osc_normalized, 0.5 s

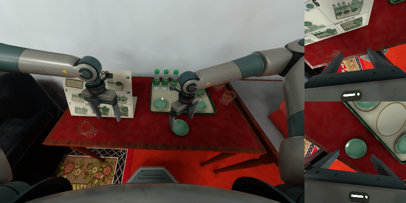R 412 -166 75, -14 -8 -99, 51 -86 0, 128. L 408 225 136, -15 2 -99, -19 -98 1, 98. Base. Head 0 50. Camera 132 0 590, 64 0 -77, 0 -100 0

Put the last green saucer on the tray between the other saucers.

[0.000, 0.002, 0.001, 0.000, 0.000, 0.000, -1.00, -0.181, 0.625, 0.013, 0.005, 0.072, 0.236, -0.54, 0.000, 0.000, 0.000, 0.000, 0.000]
